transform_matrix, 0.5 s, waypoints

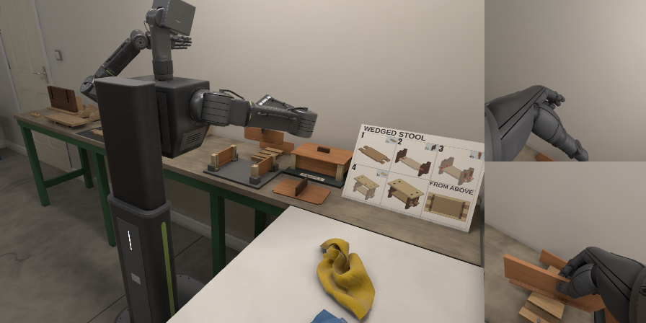R 591 -81 157, 8 32 -94, 100 -2 7, 3, tips 12 31 105, 19 45 106, 4 48 106, -8 34 56, -18 33 50. L 436 251 564, 38 -92 -9, -92 -39 1, 81, tips 13 10 103, 18 -89 104, 3 -89 105, -11 -90 102, -24 -88 86. Base. Camera -702 -812 617, 77 51 -39, 55 -83 0
right matrix: -0.006 0.997 0.075 0.591 0.947 -0.019 0.321 -0.081 0.322 0.073 -0.944 0.157; gripper: 0.003; thumb: 0.012 0.031 0.105; index: 0.019 0.045 0.106; middle: 0.004 0.048 0.106; ring: -0.008 0.034 0.056; little: -0.018 0.033 0.050
left matrix: 0.040 -0.923 0.384 0.436 -0.077 -0.386 -0.919 0.251 0.996 0.007 -0.086 0.564; gripper: 0.081; thumb: 0.013 0.010 0.103; index: 0.018 -0.089 0.104; middle: 0.003 -0.089 0.105; ring: -0.011 -0.090 0.102; little: -0.024 -0.088 0.086
base: 0.000 0.000 0.000

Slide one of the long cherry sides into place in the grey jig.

right matrix: 0.001 0.999 0.041 0.493 0.948 -0.014 0.318 -0.080 0.319 0.038 -0.947 0.159; gripper: 0.000; thumb: 0.012 0.040 0.102; index: 0.018 0.039 0.104; middle: 0.004 0.046 0.105; little: -0.017 0.033 0.050
left matrix: 0.039 -0.922 0.385 0.436 -0.078 -0.387 -0.919 0.251 0.996 0.006 -0.087 0.564
